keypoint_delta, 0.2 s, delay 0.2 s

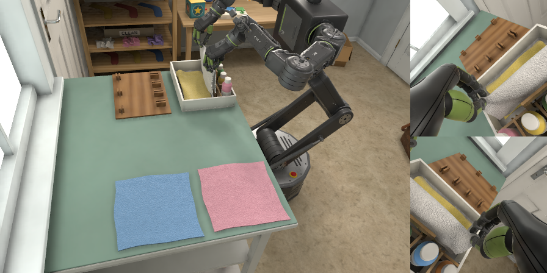R 40 711 1326, -1 100 0, -91 -1 -41, 0, tips 17 42 123, 24 56 125, 5 54 124, -10 43 56, -22 42 51. L 85 711 1123, -1 100 -1, 100 1 8, 0, tips 17 -43 122, 23 -58 125, 5 -54 124, -10 -43 56, -22 -42 51. Base. Camera 1682, 5 70 71, 100 -7 0

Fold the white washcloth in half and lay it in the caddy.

R505514501500500500500500500t502524489i497485494m500490495r500499500l500500500 L505513501499500499499500499t501479490i498514495m500509496r500499501l501500501 B500500500
